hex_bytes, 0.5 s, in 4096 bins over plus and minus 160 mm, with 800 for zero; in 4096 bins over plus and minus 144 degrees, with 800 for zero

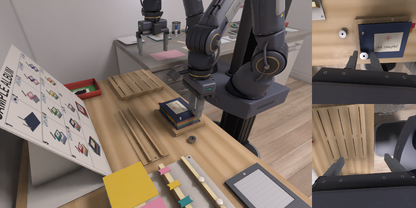R -17 245 782, 0 100 0, 88 0 48, 110. L 120 350 480, 1 100 0, -34 1 94, 33. Base. Camera 413, -1 56 83, 100 2 0

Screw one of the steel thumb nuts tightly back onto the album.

8008008008008008000007FB80A80480180189CE78800800800
